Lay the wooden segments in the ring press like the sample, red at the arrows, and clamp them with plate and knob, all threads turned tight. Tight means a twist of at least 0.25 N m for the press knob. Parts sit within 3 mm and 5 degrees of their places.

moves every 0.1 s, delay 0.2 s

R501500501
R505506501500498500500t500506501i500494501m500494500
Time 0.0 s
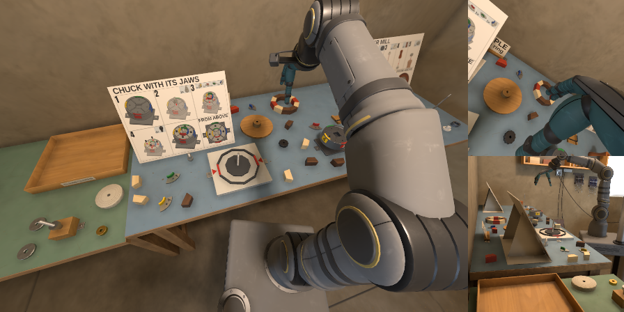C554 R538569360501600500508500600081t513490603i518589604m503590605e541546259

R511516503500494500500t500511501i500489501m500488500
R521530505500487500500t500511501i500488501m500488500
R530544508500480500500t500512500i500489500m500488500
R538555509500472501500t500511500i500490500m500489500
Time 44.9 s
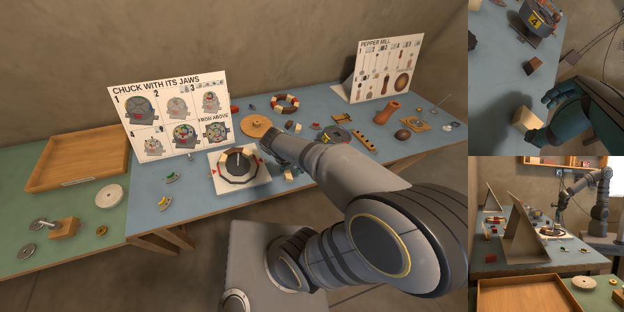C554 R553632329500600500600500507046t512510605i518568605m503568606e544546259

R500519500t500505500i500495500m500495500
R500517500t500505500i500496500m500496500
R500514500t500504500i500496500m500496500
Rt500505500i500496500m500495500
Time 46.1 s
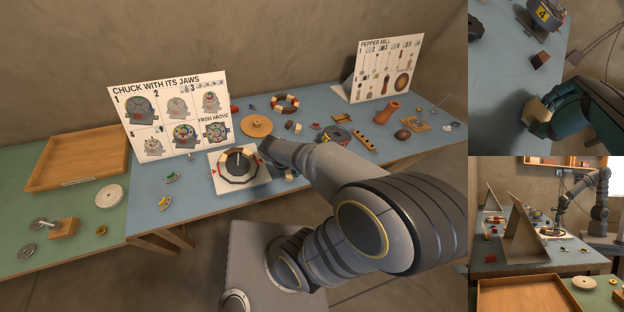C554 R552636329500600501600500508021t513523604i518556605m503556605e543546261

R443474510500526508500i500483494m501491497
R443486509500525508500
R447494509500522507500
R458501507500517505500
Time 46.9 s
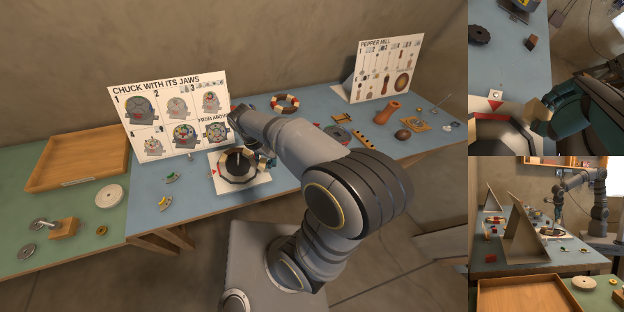C554 R524626334489599504594511467019t512524604i518555605m504556605e534548272

hold
hold
hold
R499506501
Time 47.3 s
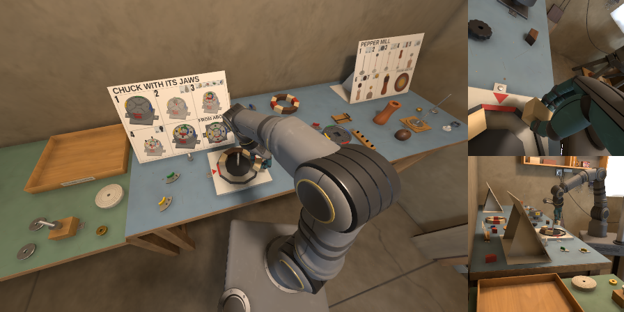C554 R523627334489599505593512466019t512524604i518555605m504556605e533548273

R497513501500501501500
R493518502
R492518503
R493515503
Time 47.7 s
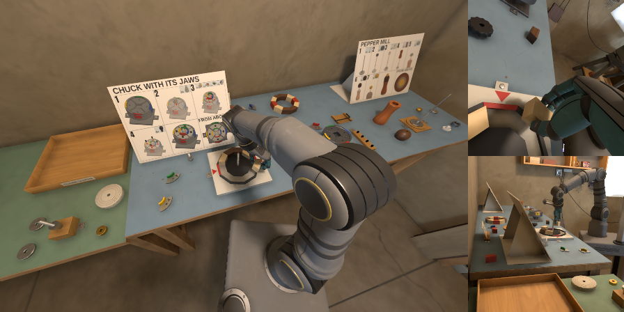C554 R522630335488599505593513465019t512524604i518555605m504556605e532548274

R496511502
R500507501
R503504499499500500500
R502503500498500496500
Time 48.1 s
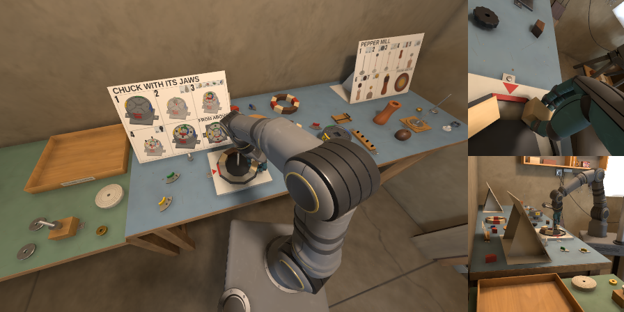C554 R520634335488599505593513465019t512524604i518555605m504556605e531549276

R500503501497500492500e486505508
R498504501496500490500t504525490m500490496
R497505501497500491500
R498503501498500494500
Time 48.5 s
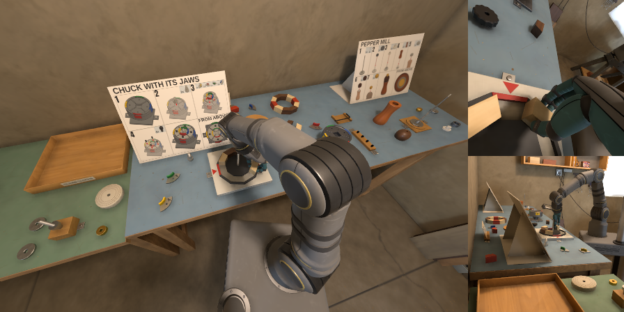C554 R520635335494600502593506465019t512524604i518555605m504556605e528550278

hold
hold
hold
hold
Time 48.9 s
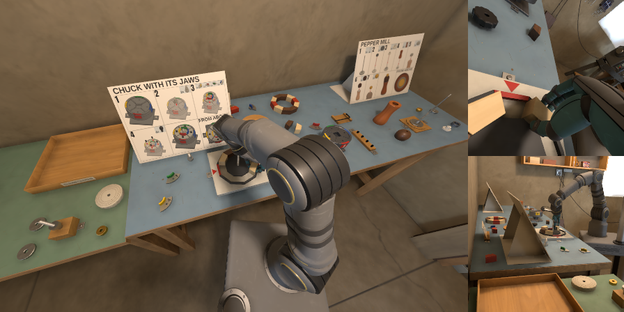C554 R519636335499600500594501465019t513524604i518555605m504556605e525552280

Rt502513496i499491497m500495498
Rt499500500i500499500m500499500
Rt500499500i500501500m500501500
Rt500499500i500502500m500502500
Rt500499500i500502500m500503500
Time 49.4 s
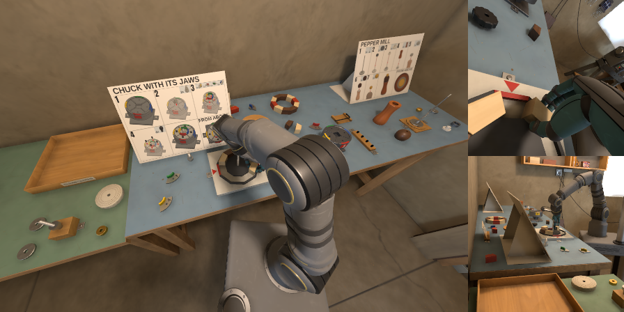C554 R519636335499600500594501465022t513521605i518556605m504556605e525552280

Rt500498500i500503500m500503500
Rt500491500i500508500m500508500
Rt500490500i500510500m500509500
hold
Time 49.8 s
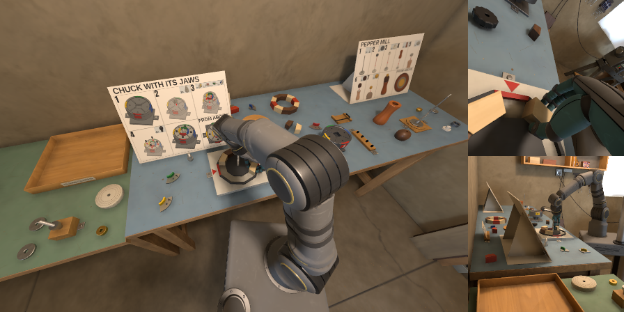C554 R519636335499600500594501465029t513518605i518560605m504561605e525552280

Rm500504500
hold
hold
R502494501i499500500
R504484503
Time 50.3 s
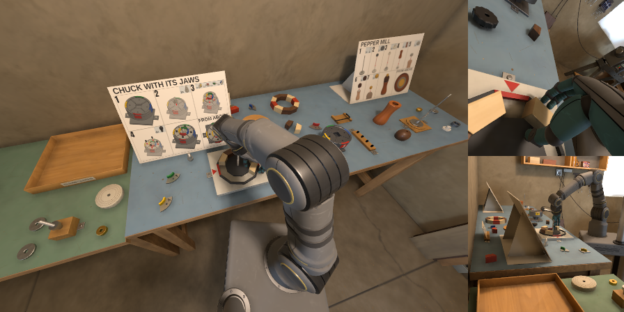C554 R519636335499600500594501465045t513511605i518568605m504568605e525552280

R512476511501500499500
R524474524502500499500
R538479537503500498500
R548487548505500498500
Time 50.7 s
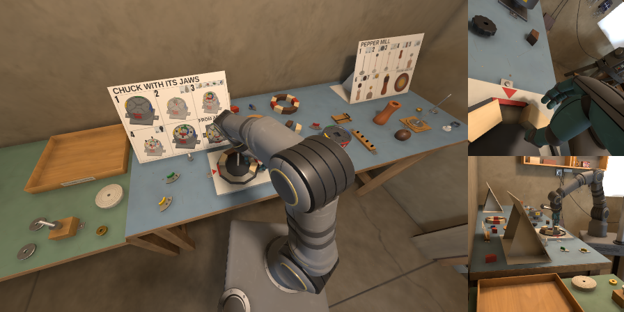C554 R522630338500600501594501465045t513510605i517568605m504568605e527551280

R555493554506500498500
R558497557507500497500
R560499558507500497500
R560500558508500497500
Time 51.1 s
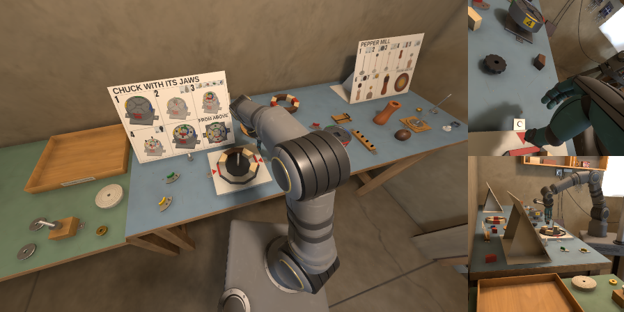C554 R537627354502600506593501464045t513510605i517568605m504568605e527553286

R560500558508500497500
R560500558508500497500
R559501557508500497500
R556503555507500497500
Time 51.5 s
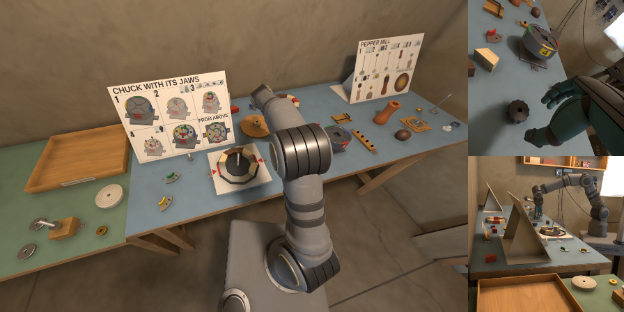C554 R556627372505599513593500464045t513510605i517568605m504568605e529560297

R551506550507499497500
R544510543
R535513535505499498500
R526514527
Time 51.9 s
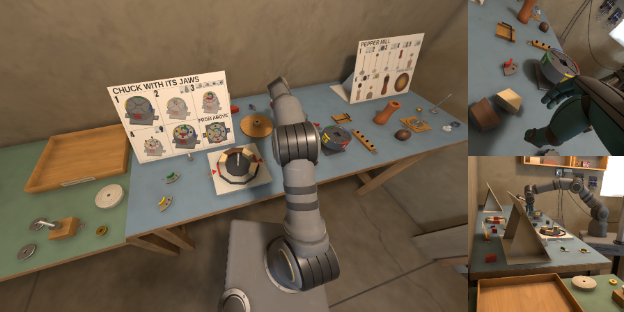C554 R572628388508598519593500464045t513510605i517568605m504568605e534570308

R517512518
R510507510
hold
hold
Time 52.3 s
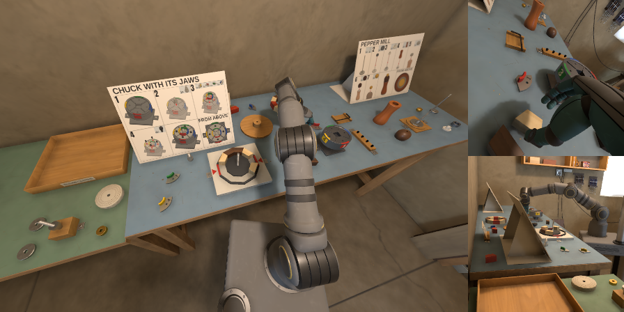C554 R579632394509597522593500464045t513510605i517568605m504568605e537577314

hold
R501500500
hold
R501503499t500505500i500495500m500495500
R500509498
R500515498500501500500t500505500i500495500m500495500
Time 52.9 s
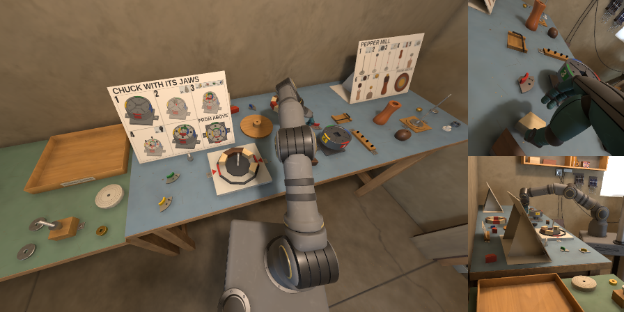C554 R579632395509597523594500465044t513511605i517567605m504567605e537578314

R500518498t500504500i500495500m500495500
R500518499t500504500i500495500m500495500
R501516499t500504500i500495500m500495500
R501512500t500504500i500495500m500495500
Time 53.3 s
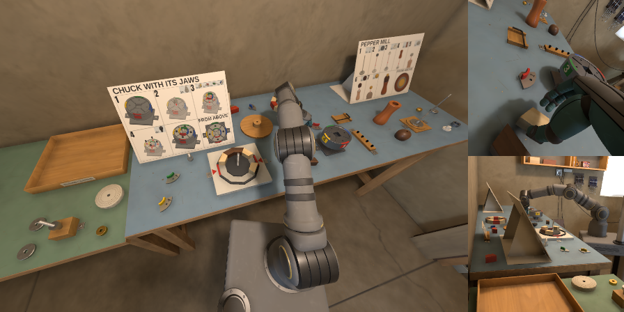C554 R579637394509597522593500464031t513517605i517560605m504560605e537578315

Rt500505500i500495500m500495500
Rt500505500i500495500m500495500
Rt499500500i500495500m500495500
R499494498t500510498i500495499m500498499
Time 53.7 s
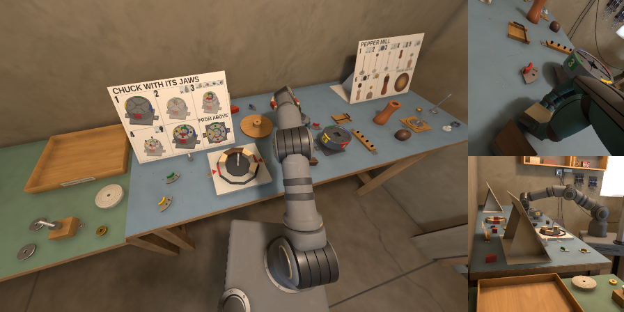C554 R579640394509597522593500464022t513520605i517555605m504555605e537579315

R496483495500499500500t501520494i500489496m500495498
R490468486500496500500t503529489i500485493m500493496
R482455474500491499500
R473448461500485499500t503527490i499483494m500490496
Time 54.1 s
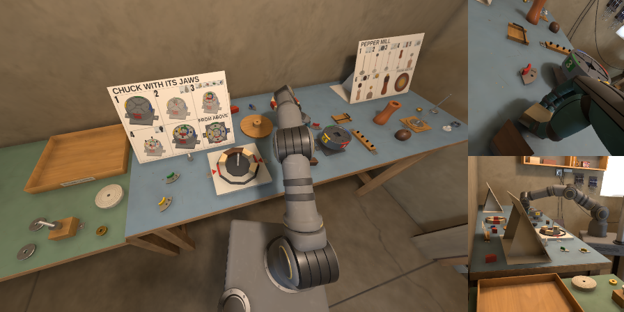C554 R578636393509597523594500465020t513522604i518554605m504555605e536576313

R465447450499481498500i498482494m500489496
R460453442499477498500
R456461436499474498500
R453472432499472498500
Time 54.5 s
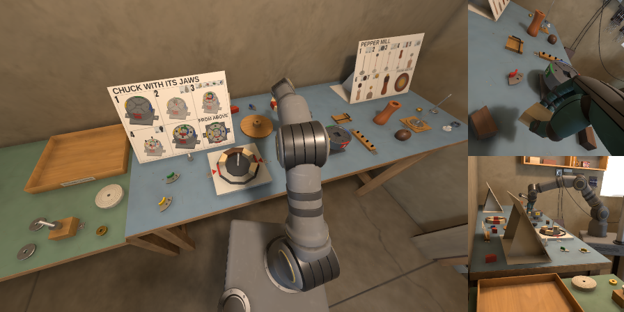C554 R568620380507597524598498482019t513522604i517554605m503554605e532558295

R449482430499471498500
R445491431499469497500
R440497435499468497500
R434499442500468497500
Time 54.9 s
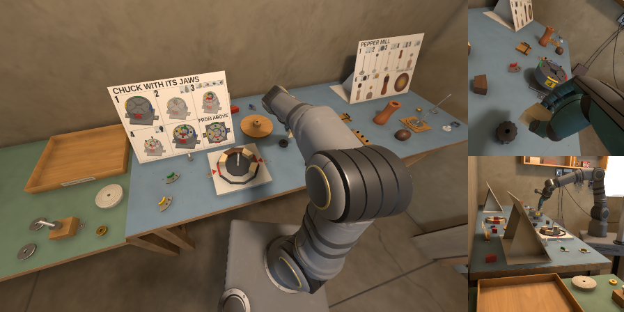C554 R553613359501597525599495513019t513522604i516554605m503554605e540546268

R428500450500469497500
R424501456501470497500
R421503460501470497500
R422509464501472498500
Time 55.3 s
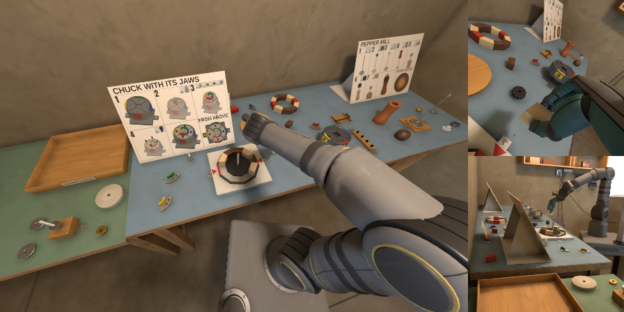C554 R531613343496597526589491545019t513522604i516554605m503554605e549546253

R424517466500474499500
R432525470500477499500
R443530474500481499500
R455529480500485500500
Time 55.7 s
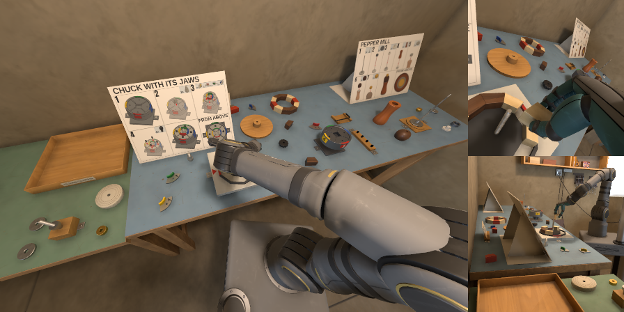C554 R507617332491596525572489568019t513522604i516554605m503554605e549546252

R466526485500490500500
R477519490500493501500t501527490
hold
hold
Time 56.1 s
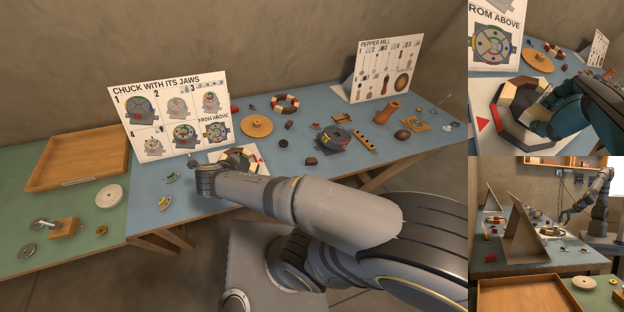C554 R494625326489596525563488577019t513522604i516554605m503554605e543546256

hold
hold
hold
R501507503500499500500
R502513505500498499500
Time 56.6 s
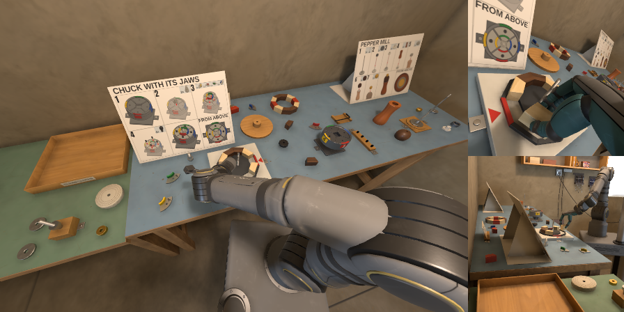C554 R493627326488596524561488578019t513522604i516554605m503554605e542546257

R504518508
R506518509
R506515507
R504511504
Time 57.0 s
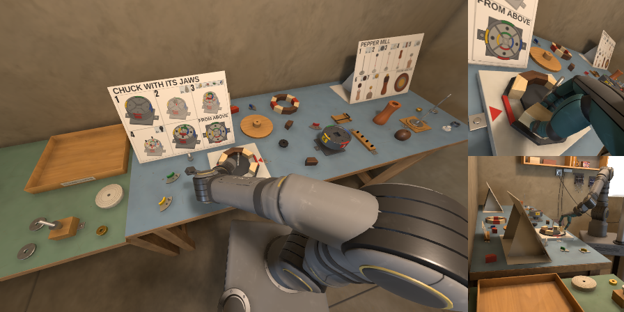C554 R493630327488596524560487579019t513522604i516554605m503554605e540546259

R501507501
R499504499499500501500
R500503500496500503500
R501504501493500506500
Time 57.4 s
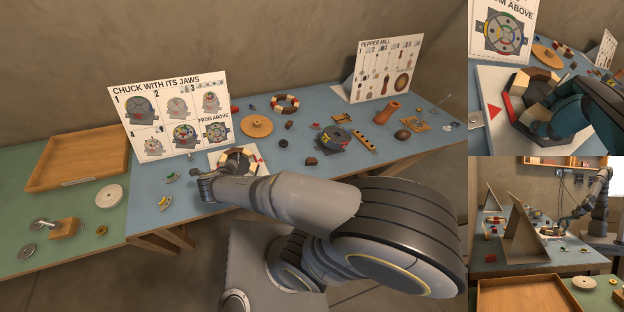C554 R494634328488596524560487579019t513522604i516554605m503554605e539546260

R503505502492500507500
R503505503493500506500
R503504502495500504500t501525490i500481492
hold
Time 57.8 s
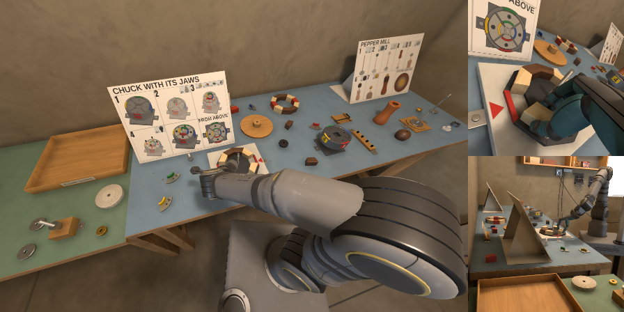C554 R494635328483597518560495580019t513523604i516555606m503555605e540546259

hold
hold
hold
R501500499
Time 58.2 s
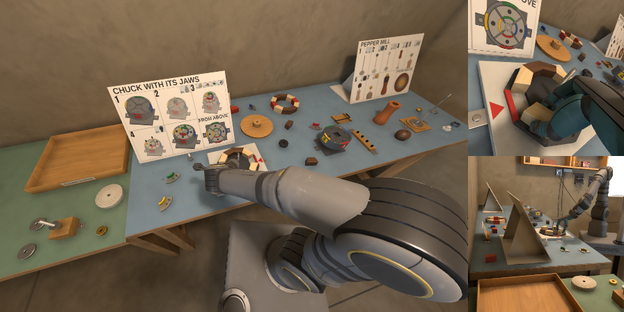C554 R494635329481597515560500580019t513523604i516554605m503554605e540546259

R500499498
R500496497
R500493497
R499491497
R499489497
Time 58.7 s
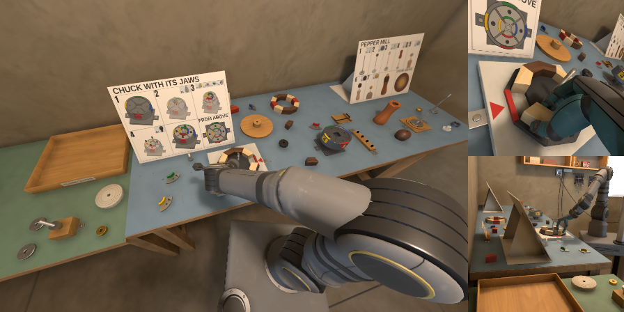C554 R494635328481597515560499580019t512523604i516554605m503555605e541546258

hold
hold
hold
hold
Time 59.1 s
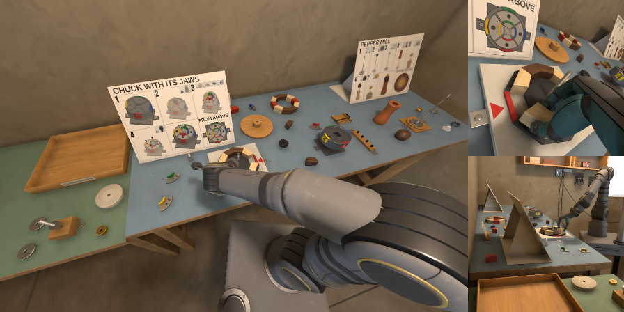C554 R494632328481597515560499580019t512522604i515554605m503554605e542546257

hold
R501502501505500497500
R501504502511500495500
R501506502511500495500
R501506502
